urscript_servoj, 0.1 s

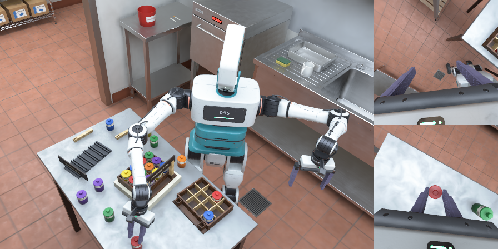R joints 89 32 -93 49 -99 75 -138, 677 -348 89, 24 -11 -96, -40 -92 0, 42. L joints 116 66 -96 98 103 -105 32, 432 378 249, 0 0 -100, -1 -100 0, 128. Torso joints 399. Base. Camera 1325 -121 1406, -72 -4 -69, -9 100 4
servoj([1.5452, 0.5617, -1.6157, 0.8583, -1.7275, 1.3137, -2.4034]) # right
rq_move(172) # right
servoj([2.0179, 1.1600, -1.6814, 1.7084, 1.7930, -1.8398, 0.5608]) # left
rq_move(0) # left
set_torso([0.399])
set_base([0.000, 0.000, 0.0000])

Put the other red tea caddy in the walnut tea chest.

servoj([1.5237, 0.5549, -1.6197, 0.8487, -1.7334, 1.2922, -2.3928]) # right
rq_move(252) # right
servoj([2.0175, 1.1602, -1.6817, 1.7075, 1.7928, -1.8395, 0.5597]) # left
set_base([0.000, 0.000, -0.0001])
